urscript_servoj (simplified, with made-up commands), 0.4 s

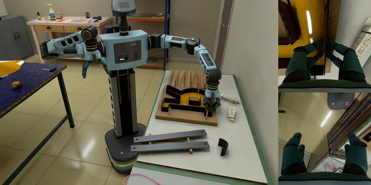R joints 128 73 -95 125 -62 109 146, 337 -270 316, 0 0 -100, 0 100 0, 112, tips 19 -66 131, 19 66 131, -19 66 131, -19 -66 131. L joints 92 44 -112 61 -83 72 73, 587 370 57, 4 7 -100, 56 83 8, 9, tips 19 13 129, 19 -12 129, -19 -12 129, -19 12 129. Torso joints 691. Base. Camera 1421 -416 794, -81 30 -50, 37 93 -3
right: servoj([2.2370, 1.2750, -1.6505, 2.1748, -1.0775, 1.9083, 2.5483])
right: rq_move(0)
right: set_thumb([0.019, -0.066, 0.131])
right: set_index([0.019, 0.066, 0.131])
right: set_middle([-0.019, 0.066, 0.131])
right: set_ring([-0.019, -0.066, 0.131])
left: servoj([1.6140, 0.7669, -1.9462, 1.0717, -1.4510, 1.2625, 1.2692])
left: rq_move(235)
left: set_thumb([0.019, 0.013, 0.129])
left: set_index([0.019, -0.012, 0.129])
left: set_middle([-0.019, -0.012, 0.129])
left: set_ring([-0.019, 0.012, 0.129])
set_torso([0.691])
set_base([0.000, 0.000, 0.0000])

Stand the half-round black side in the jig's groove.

left: servoj([1.6350, 0.7749, -1.9421, 1.0836, -1.4507, 1.2840, 1.2710])
left: rq_move(204)
left: set_thumb([0.019, 0.019, 0.131])
left: set_index([0.019, -0.020, 0.131])
left: set_middle([-0.019, -0.019, 0.131])
left: set_ring([-0.019, 0.019, 0.131])
